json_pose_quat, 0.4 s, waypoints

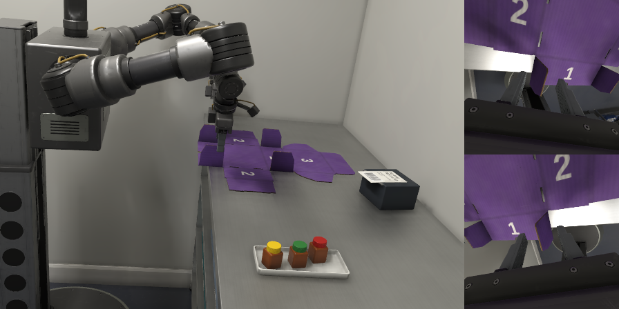R 469 -52 87, 4 31 -95, -8 -94 -32, 51. L 490 186 87, -2 -32 -95, -10 -94 32, 51. Base. Camera 227 -1357 543, 20 92 -35, 98 -17 11
{"right": {"position": [0.469, -0.052, 0.087], "rotation": [0.160, -0.986, 0.045, -0.013], "gripper": 0.051}, "left": {"position": [0.490, 0.186, 0.087], "rotation": [0.162, 0.986, -0.049, -0.004], "gripper": 0.051}, "base": [0.000, 0.000, 0.000]}

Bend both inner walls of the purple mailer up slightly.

{"right": {"position": [0.502, -0.169, 0.077], "rotation": [0.075, -0.996, 0.046, -0.004], "gripper": 0.055}, "left": {"position": [0.544, 0.295, 0.076], "rotation": [0.075, 0.996, -0.050, -0.004], "gripper": 0.055}}
